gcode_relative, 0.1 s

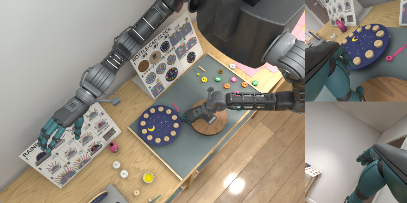R 747 -83 649, 72 16 -67, 67 6 74, 96, tips 15 -12 123, 21 106 124, 4 106 125, -13 107 122. L 252 17 72, 5 -5 -100, -87 48 -7, 29, tips 15 -16 113, 15 -78 113, 6 -43 73, -10 -41 66. Base. Camera 677 313 1439, -24 -34 -91, -71 70 -8

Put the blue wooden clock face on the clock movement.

T2 G91 G1 X14.6 Y-8.9 Z-7.0 A-0.1 B-0.6 C-4.8 S24.2
T2 M100 (thumb) -0.3 -4.4 0.7
T2 M100 (index) 0.0 3.8 0.3
T2 M100 (middle) 0.0 -0.1 -1.7
T2 M100 (ring) 0.0 0.1 -2.3
